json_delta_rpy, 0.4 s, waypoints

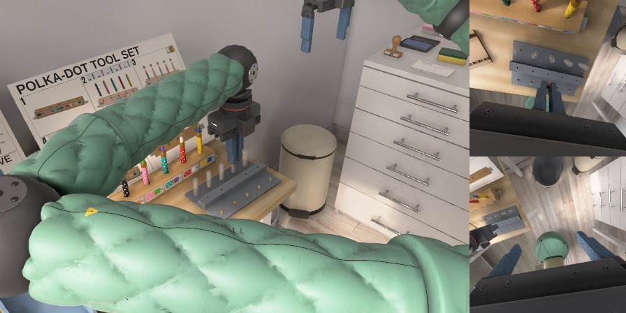R 636 -80 308, 0 0 -100, 0 -100 0, 110. L 655 163 95, 0 0 -100, 7 -100 0, 7. Camera 108 635 620, 61 -53 -59, -65 -76 1

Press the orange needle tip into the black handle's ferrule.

{"right": {"position": {"x": -0.3, "y": -0.6, "z": 0.1}, "rotation": {"roll": 0.1, "pitch": -0.1, "yaw": 0.0}}, "left": {"position": {"x": 19.2, "y": 45.0, "z": 59.0}, "rotation": {"roll": 0.0, "pitch": 0.0, "yaw": 1.3}, "grip": 0.00}}
